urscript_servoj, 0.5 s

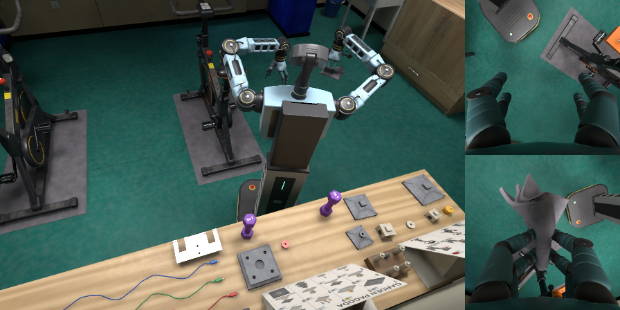R joints 115 51 -94 93 -73 105 64, 478 -249 272, 0 0 -100, -94 34 0, 7, tips 18 -10 130, 19 13 132, -19 10 132, -19 -11 130. L joints 121 29 -105 104 -64 84 125, 419 63 217, 0 -1 -100, 58 81 0, 107, tips 18 62 131, 19 -61 131, -19 -61 131, -19 61 131. Torso joints 640. Base. Camera -971 269 1206, 62 1 -78, 7 -100 4
servoj([2.0081, 0.8924, -1.6364, 1.6304, -1.2751, 1.8244, 1.1097]) # right
rq_move(238) # right
set_thumb([0.018, -0.010, 0.130]) # right
set_index([0.019, 0.013, 0.132]) # right
set_middle([-0.019, 0.010, 0.132]) # right
set_ring([-0.019, -0.011, 0.130]) # right
servoj([2.1135, 0.5023, -1.8284, 1.8181, -1.1090, 1.4746, 2.1800]) # left
rq_move(11) # left
set_thumb([0.018, 0.062, 0.131]) # left
set_index([0.019, -0.061, 0.131]) # left
set_middle([-0.019, -0.061, 0.131]) # left
set_ring([-0.019, 0.061, 0.131]) # left
set_torso([0.640])
set_base([0.000, 0.000, 0.0000])

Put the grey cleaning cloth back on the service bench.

servoj([2.0071, 0.8907, -1.6370, 1.6263, -1.2753, 1.8248, 1.1090]) # right
rq_move(255) # right
set_thumb([0.019, 0.012, 0.118]) # right
set_index([0.019, -0.022, 0.108]) # right
set_middle([-0.019, -0.026, 0.107]) # right
set_ring([-0.019, 0.021, 0.110]) # right
servoj([2.1123, 0.5006, -1.8288, 1.8152, -1.1092, 1.4746, 2.1786]) # left
set_index([0.019, -0.062, 0.131]) # left
set_ring([-0.019, 0.062, 0.131]) # left
set_base([0.012, 0.091, -0.2939])
